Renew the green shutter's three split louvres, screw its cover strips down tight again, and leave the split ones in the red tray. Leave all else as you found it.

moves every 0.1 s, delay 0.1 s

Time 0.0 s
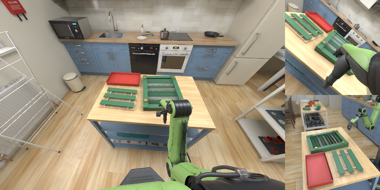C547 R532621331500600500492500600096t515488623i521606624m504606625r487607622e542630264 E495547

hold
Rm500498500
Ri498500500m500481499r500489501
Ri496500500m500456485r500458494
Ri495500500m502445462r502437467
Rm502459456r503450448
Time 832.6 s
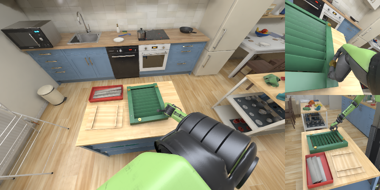C552 R552687355500600500525500597010t518529607i518565609m506543573r490541566e587611276 E465552

Rt500496499
Rt496497500i503503500
Rt490500500i509499500
Rt486502500i513496500
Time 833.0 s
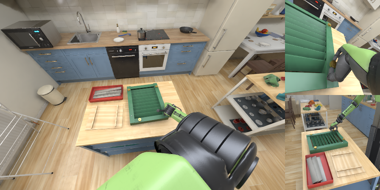C552 R552687355500600500525500597016t514525606i521568608m506543573r490541566e587611276 E465552

Rt487504500i510495500
Rt494505500i504494500
Rt501507500i499493499
Rt505508499i496492498
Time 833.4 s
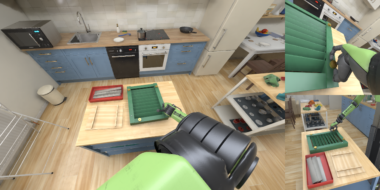C552 R552687355500600500525500597006t503531606i530561608m506543573r490541566e587611275 E465552

Rt505505499
Rt505503499i497497499
Rt505502499i496498499
Rt506502499i495498499
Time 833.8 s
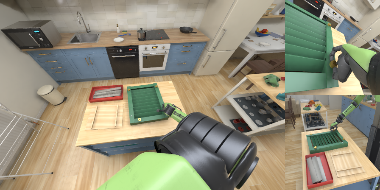C552 R552687355500600500525500597003t506533606i528560608m506543573r490541566e587611276 E465552

Rt507501498i494498498
Rt508500498i494497498
Rt508501498i494496498
Rt508502498
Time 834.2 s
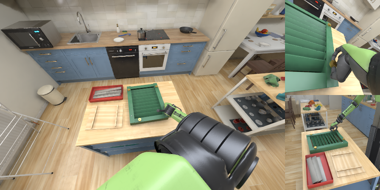C552 R552687355500600500525500597008t513531607i521564609m506543573r490541566e587611276 E465552

hold
Rt503497499i498500499
Rt502496499i499503499
Rt502495499i499504499
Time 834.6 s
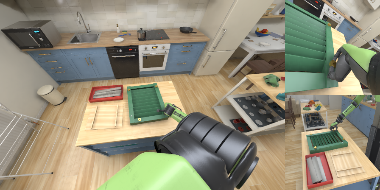C552 R552687355500600500525500597012t518528606i517566608m506543573r490541566e587611276 E465552

Rt498497500i501503500
Rt492499500i507501500
Rt487502500i512497500
Rt486504500i512495500
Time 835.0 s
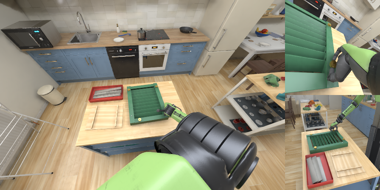C552 R552687355500600500525500597015t511526606i524568608m506543573r490541566e587611276 E465552

Rt492505500i507495500
Rt498506499i500494499
Rt504507499i497493498
Rt505507499i496493498
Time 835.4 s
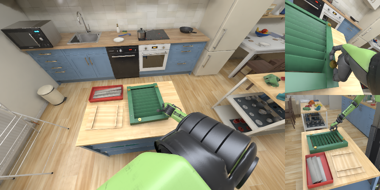C552 R552687355500600500525500597005t504532606i529560608m506543573r490541566e587611275 E465552

Rt505504500
Rt505502499i497497499
Rt506502499i496498499
Rt506501498i494498498
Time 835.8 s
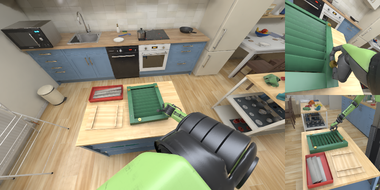C552 R552687355500600500525500597004t507534606i528560608m506543573r490541566e587611276 E465552

Rt508500498i494498498
Rt508500498i493497498
Rt508501498i494496498
Rt507502498
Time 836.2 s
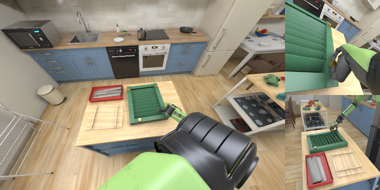C552 R552687355500600500525500597008t514531607i519564609m506543573r490541566e587611276 E465552

hold
Rt502497499i499501500
Rt501495500i499504500
Rt500496500i500504500
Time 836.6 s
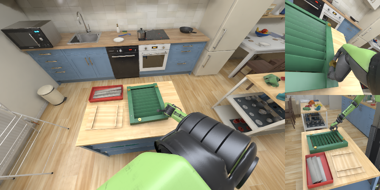C552 R552687355500600500525500597012t518528606i517566609m506543573r490541566e587611276 E465552

Rt495498500i505502500
Rt489501500i510499500
Rt486503500i513496500
Rt489504500i509495500
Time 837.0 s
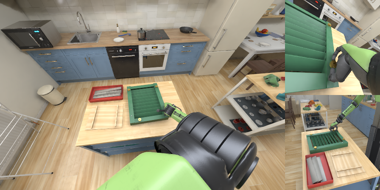C552 R552687355500600500525500597013t508527607i527567609m506543573r490541566e587611276 E465552

Rt495505499i503494499
Rt502506499i498493498
Rt505507499i496492498
Rt505505500
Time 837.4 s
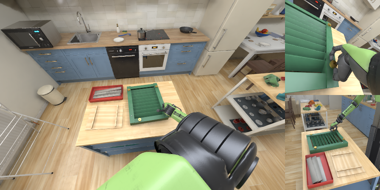C552 R552687355500600500525500597004t505533606i529559608m506543573r490541566e587611275 E465552

Ri497497499
Rt505502499i496498498
Rt507501498i495498498
Rt508501498i494498498
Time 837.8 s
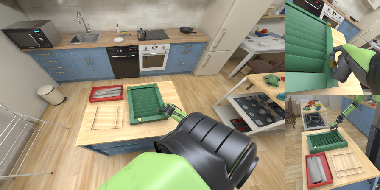C552 R552687355500600500525500597004t508533607i527561608m506543573r490541566e587611276 E465552

Rt508501498i494497498
Rt508501498i494496498
Rt507502498i495495498
Rt506502498
